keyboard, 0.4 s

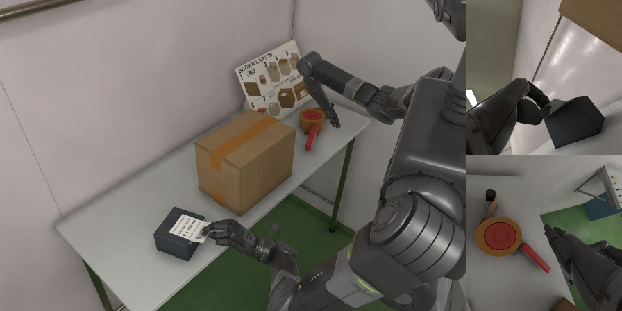R 286 827 1222, -35 94 1, 92 35 -19, 30, tips 56 104 74, 27 143 97, 4 153 102, -18 145 97, -40 123 85. L -87 860 695, -96 24 15, 24 97 -3, 0, tips 14 -42 123, 24 -51 126, 6 -52 126, -10 -40 59, -21 -40 54. Base. Camera 1705, -1 64 77, 100 2 0

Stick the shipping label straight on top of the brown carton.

R> r2 s1 q1 x1 L> d19 r68 s7 thumb -1 1 1 ring 0 -1 -1 little 0 -1 -1
